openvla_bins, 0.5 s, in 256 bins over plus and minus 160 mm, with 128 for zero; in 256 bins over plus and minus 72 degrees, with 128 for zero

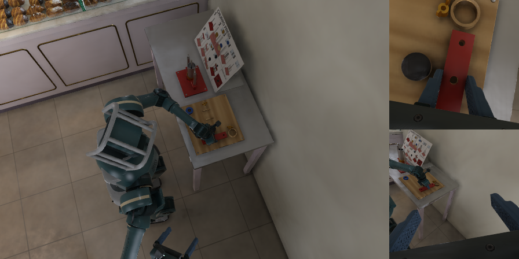R -48 394 1213, 51 -56 66, 84 17 -52, 110. L 113 47 1899, 38 21 90, 31 89 -34, 36. Base. Camera 1819, 1 -36 -93

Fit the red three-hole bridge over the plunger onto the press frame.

128 128 128 128 128 128 255 103 73 93 128 139 157 60 128 128 128
